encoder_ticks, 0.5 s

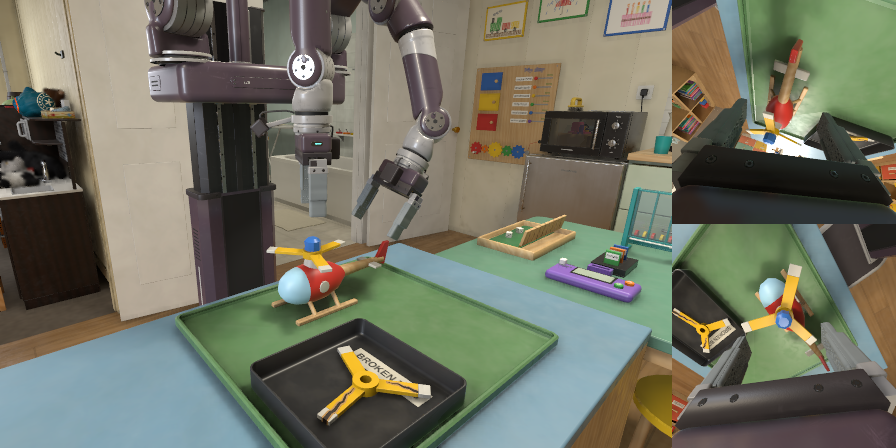R joints -15 58 -1 121 163 -1 150, 382 -102 213, 1 0 -100, -88 47 -1, 94. L joints -5 47 65 48 51 41 -127, 400 45 154, -17 -50 -85, 98 0 -19, 94. Torso joints 905. Base. Camera 930 -516 380, -73 62 -29, 65 76 1
1874,2713,2040,3423,3903,2038,3756,94,1991,2580,2786,2594,2628,2516,597,94,905,0,0,2048

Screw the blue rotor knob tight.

1875,2734,1998,3445,3939,2038,3717,94,1994,2570,2783,2602,2617,2524,604,94,905,0,0,2048
